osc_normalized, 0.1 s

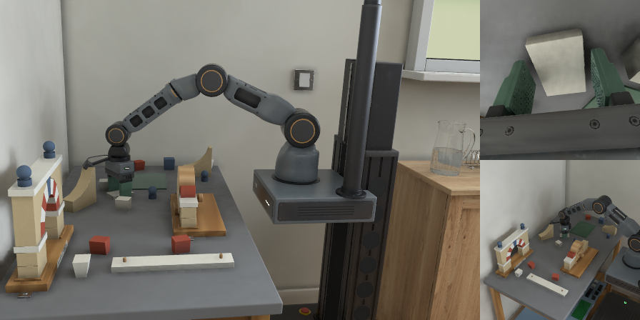R 625 -79 22, 0 0 -100, 54 -84 0, 62. Base. Camera 504 1375 510, -18 -95 -25, -98 17 5

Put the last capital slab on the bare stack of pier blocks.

[0.000, 0.000, -0.006, 0.000, 0.000, 0.006, 0.54, 0.000, 0.000, 0.000]
